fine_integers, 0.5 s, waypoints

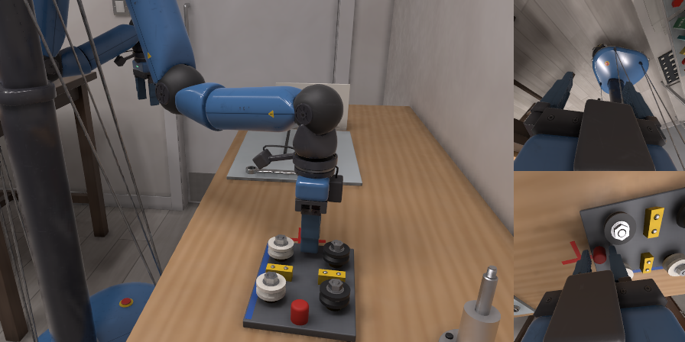R 181 -658 34, 0 0 -100, -72 -69 0, 35. L 276 250 87, 0 0 -100, 0 -100 0, 94. Base. Camera -268 -1132 427, 54 75 -38, 81 -58 0
18133,-65815,3424,-28877,12365,52,3511,27633,24993,8702,-31415,-1,7,9400,0,0,0

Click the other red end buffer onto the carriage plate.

18306,-63772,7317,-28875,12362,43,7510,27636,24987,8704,-31416,-1,3,9400,-15,-12,-2
